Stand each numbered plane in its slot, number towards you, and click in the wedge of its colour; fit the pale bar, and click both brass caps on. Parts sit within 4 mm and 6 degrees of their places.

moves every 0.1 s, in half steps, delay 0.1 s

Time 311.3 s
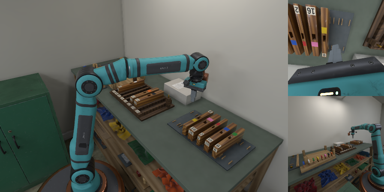C531 R572641481500600500418500557000

R513488486500514500500
R524506475500524500533
R534530467500534500500
R536546461500538500500
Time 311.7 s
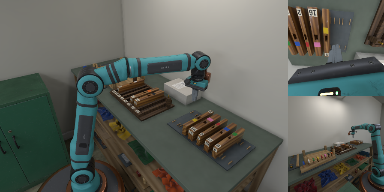C531 R574640478500600500422500563010

R534562462500536500500
R529568467501532498500
R520562478501522498500
R509544489501512498500
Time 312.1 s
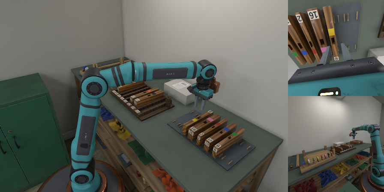C531 R580650472500600500438500578033

R501524498
R498508499
hold
hold
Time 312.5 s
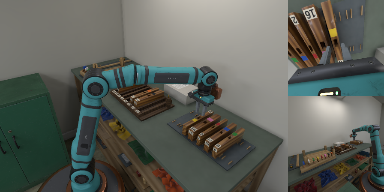C531 R582657471500600501442500582033

hold
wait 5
R496518500497502501500
R496538500
R497556501
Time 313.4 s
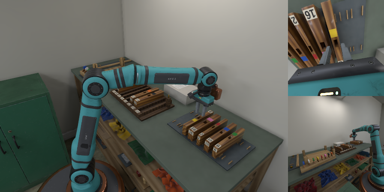C531 R582658470500600500443500582033

R497556501
R497548501
R497536501
R497520501
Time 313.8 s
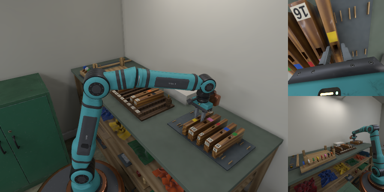C531 R582668470500600499443500582033

R497508501
hold
R497498501500500500467
hold
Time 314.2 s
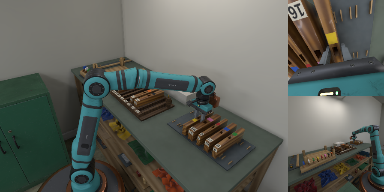C531 R582670470500600499443500582033

hold
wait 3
R497482501
R497460501
R496424500
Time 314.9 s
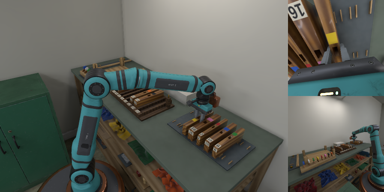C531 R582670470500600500443500582026

R494396504501496498500
R480380516501484498500
R464382534500468500500
R442400556500446500500
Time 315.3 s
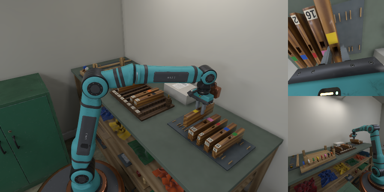C531 R580652472500600500439500579026

R426424573500432500500
R417444582500422500500
R412458584500418500500
R411470586500416500500
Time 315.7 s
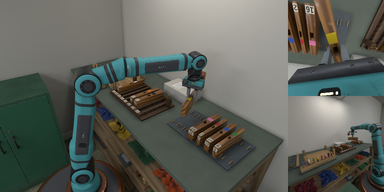C531 R568640484501600499412501547026

R411480586502416501500
R412484589502418501500
R413490587501418503500
R413490587500416500500
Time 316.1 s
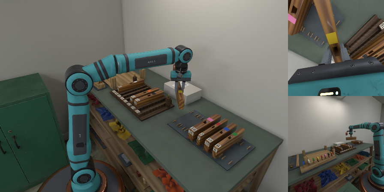C531 R553636499501600500400501498026

R411492586500416500500
R411492586500416500500
R411492586501418503500
R413492587501416503500
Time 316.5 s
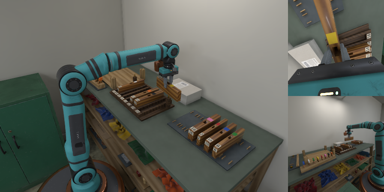C531 R537635515501600500414501448026

R413492587502416501500
R411492586500416500500
R411494586500418500500
R413496587499418502500
